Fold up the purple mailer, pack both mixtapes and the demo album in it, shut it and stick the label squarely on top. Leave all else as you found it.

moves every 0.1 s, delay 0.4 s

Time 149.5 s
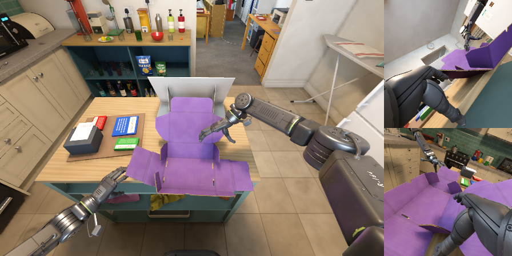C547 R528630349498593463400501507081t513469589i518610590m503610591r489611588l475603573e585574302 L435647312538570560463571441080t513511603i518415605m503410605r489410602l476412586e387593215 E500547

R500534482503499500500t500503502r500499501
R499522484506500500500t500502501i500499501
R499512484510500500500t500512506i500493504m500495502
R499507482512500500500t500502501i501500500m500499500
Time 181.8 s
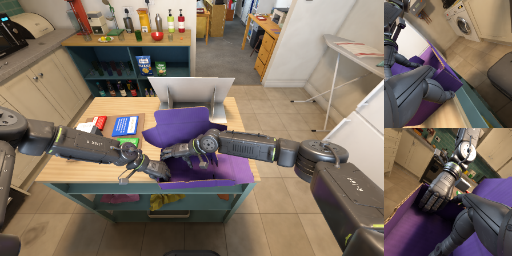C547 R485641331478598496404479518081t513476596i518601597m504606596r489603594l476598578e581584299 L469653317504600500400504503005t513464604i518446605m504446605r489447602l477448592e403554295 E500547

Rm501506497 Lt500493497
Rm501507497 Lt500494498
Rm501506498 Lm501500500
Lt500490496i500504499
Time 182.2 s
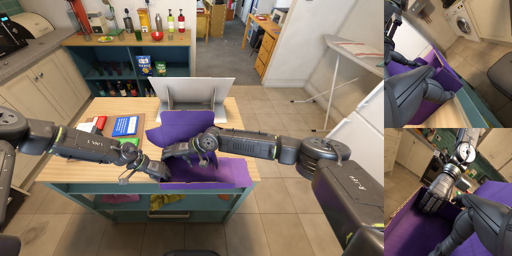C547 R485639331481598495403482518081t513477596i517602597m502595601r489603594l476598578e582582300 L469653317504600500400504504006t513465604i518446605m504446605r489447602l476448592e403554295 E500547

R500497499t500503502i500494504m500496503r500496503l500496503 Lt500493498i500503500m500501500
R501492499t500510505i500488507m500489506r500491506l500491507 Lt500498500i500501500m499500500r500501500
R504484499499501501500t500512507i500486508m500487507r500488507l500489508 Lt500501500i500499500m499499500r500499500l500499500
R514477498497505502500t500510505i500485505m500487504r500487505l500490506 Lt500502500i500498500m500498500r500498500l500498500
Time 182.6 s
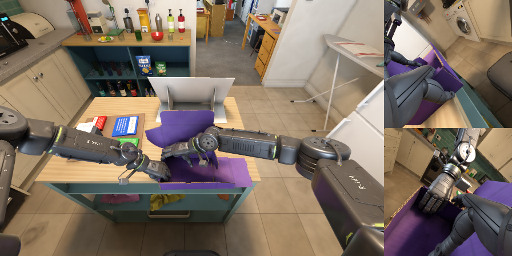C547 R485639331481598495403482518081t513477596i517602597m503601598r489603594l476598578e582582300 L469653317504600499400504503006t513465604i518446605m503446605r489447602l476448592e403554295 E500547

R526475496494509504500t500506503i500487503m500488502r500488503l500490505 Lt500502500i500497500m500497500r500497500l500497500
R540479494492514506500t500507502i500489501m500488500r500490501l500495502 Lt500503500i500497500m500497500r500497500l500497500
R549484493490517508500t500511502i500494499m500494500r500489500l500496502e548493473 Lt500510500i500493500m500493500r500493500l500493500
R553488493489519509500m500495500r500495500e549494467 L501498499t499517500i500488500m500488500r500489500l500489500
